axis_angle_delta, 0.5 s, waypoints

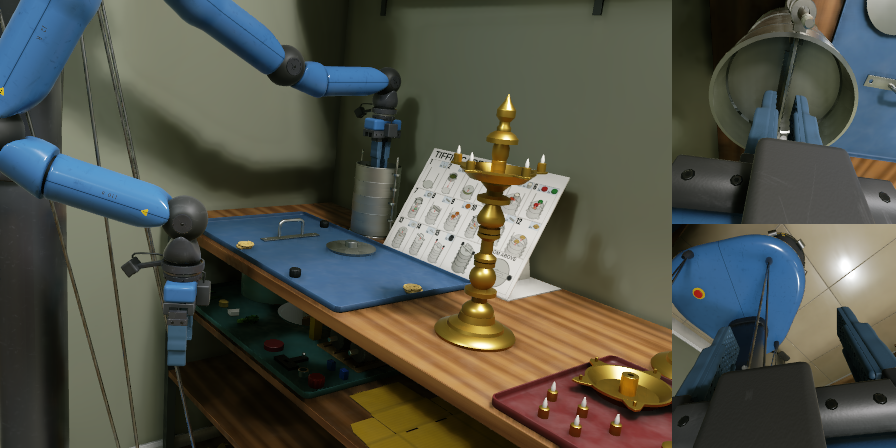R 190 -216 815, 0 0 -100, 0 -100 0, 94. L 640 510 1043, 0 0 -100, -87 -49 0, 16. Base. Camera 299 -1285 1308, 13 96 -24, 99 -11 8

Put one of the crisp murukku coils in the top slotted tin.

right position: 0.0 0.0 0.0
left position: -2.9 -2.0 2.8; rotation: 0.10 -0.30 0.95 6.0; gripper: 6.0
base: 0.0 0.0 0.0
